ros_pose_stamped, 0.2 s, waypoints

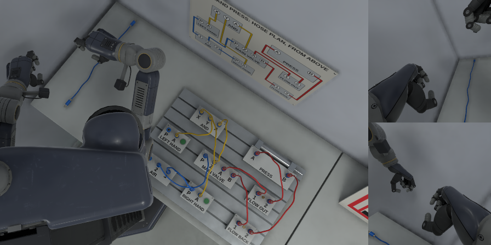R 412 -126 311, 27 55 -79, 53 60 60, 13, tips 17 27 106, 18 67 108, 6 43 74, -10 40 66, -21 39 60. L 414 48 256, 30 -14 -94, -95 3 -31, 13, tips 17 -27 106, 17 -67 108, 6 -43 74, -10 -40 66, -21 -39 59. Base. Camera -54 -332 1237, 20 -4 -98, -21 -98 0
right_pose: {position: {x: 0.4123, y: -0.1255, z: 0.3105}, orientation: {x: 0.313, y: 0.892, z: 0.323, w: 0.037}}
right_gripper: {position: 0.0133}
right_thumb: {thumb_x: 0.0174, thumb_y: 0.0269, thumb_z: 0.1064}
right_index: {index_x: 0.0176, index_y: 0.0671, index_z: 0.1079}
right_middle: {middle_x: 0.0064, middle_y: 0.0433, middle_z: 0.0743}
right_ring: {ring_x: -0.0099, ring_y: 0.0401, ring_z: 0.0657}
right_little: {little_x: -0.0214, little_y: 0.0390, little_z: 0.0598}
left_pose: {position: {x: 0.4143, y: 0.0483, z: 0.2563}, orientation: {x: -0.678, y: 0.715, z: -0.155, w: 0.063}}
left_gripper: {position: 0.0129}
left_thumb: {thumb_x: 0.0174, thumb_y: -0.0273, thumb_z: 0.1065}
left_index: {index_x: 0.0173, index_y: -0.0671, index_z: 0.1077}
left_middle: {middle_x: 0.0060, middle_y: -0.0432, middle_z: 0.0738}
left_ring: {ring_x: -0.0100, ring_y: -0.0397, ring_z: 0.0659}
left_little: {little_x: -0.0212, little_y: -0.0393, little_z: 0.0593}
base: {forward: 0.0000, left: 0.0000, turn_left: 0.000}

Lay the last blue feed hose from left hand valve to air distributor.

right_pose: {position: {x: 0.4561, y: -0.1491, z: 0.3014}, orientation: {x: 0.330, y: 0.902, z: 0.269, w: 0.076}}
right_gripper: {position: 0.0134}
right_thumb: {thumb_x: 0.0176, thumb_y: 0.0269, thumb_z: 0.1064}
right_index: {index_x: 0.0176, index_y: 0.0670, index_z: 0.1080}
right_middle: {middle_x: 0.0064, middle_y: 0.0433, middle_z: 0.0744}
right_ring: {ring_x: -0.0100, ring_y: 0.0400, ring_z: 0.0657}
right_little: {little_x: -0.0207, little_y: 0.0391, little_z: 0.0592}
left_pose: {position: {x: 0.4247, y: 0.0598, z: 0.2352}, orientation: {x: -0.707, y: 0.696, z: -0.097, w: 0.077}}
left_gripper: {position: 0.0134}
left_thumb: {thumb_x: 0.0173, thumb_y: -0.0272, thumb_z: 0.1065}
left_index: {index_x: 0.0173, index_y: -0.0670, index_z: 0.1077}
left_middle: {middle_x: 0.0060, middle_y: -0.0439, middle_z: 0.0733}
left_ring: {ring_x: -0.0101, ring_y: -0.0400, ring_z: 0.0654}
left_little: {little_x: -0.0209, little_y: -0.0394, little_z: 0.0593}
base: {forward: -0.0001, left: 0.0000, turn_left: 0.000}
